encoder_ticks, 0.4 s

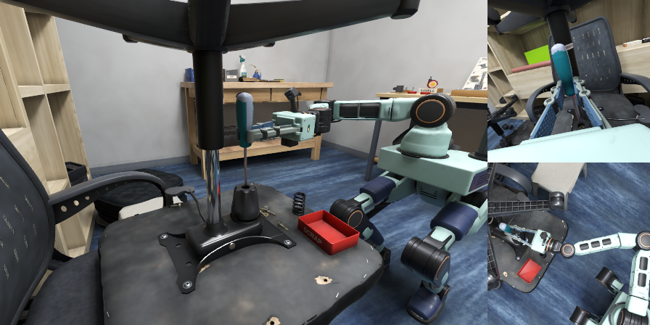R joints 74 95 90 120 -1 -32 85, 701 -34 780, 97 25 0, 25 -97 2, 21. Torso joints 26. Base. Camera 942 390 886, -45 -83 -33, -88 47 0
2884,3124,3068,3415,2038,1681,3018,21,26,0,0,2048

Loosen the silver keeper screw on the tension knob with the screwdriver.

2658,3144,3078,3435,1990,1096,3018,0,25,0,0,2048
